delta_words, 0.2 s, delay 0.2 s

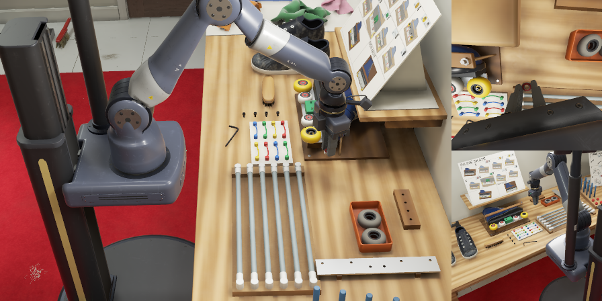R 231 1030 1262, -1 100 0, 34 0 -94, 20. Base. Camera 1144, -2 63 78, 100 4 0

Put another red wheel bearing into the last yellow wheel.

R left 20 up 13 away 84 ccw 10 close 10 B500500500
